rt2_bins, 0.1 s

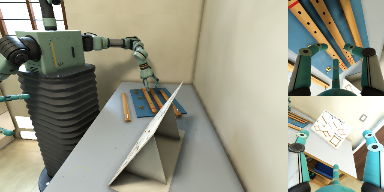R 295 -396 243, 86 50 -7, 50 -86 -4, 142, tips 0 -82 147, 71 41 147, -71 41 147. L 481 336 96, 28 13 -95, 76 58 31, 51, tips 0 33 146, 29 -17 146, -29 -17 146. Base. Camera 893 -623 500, -40 82 -41, 90 44 1

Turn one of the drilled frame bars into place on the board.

0 128 128 128 128 128 128 0 128 128 128 128 128 128 128 128 128 122 126 127 126 127 127 165 128 128 128 128 128 128 128 128 128 128 128 128
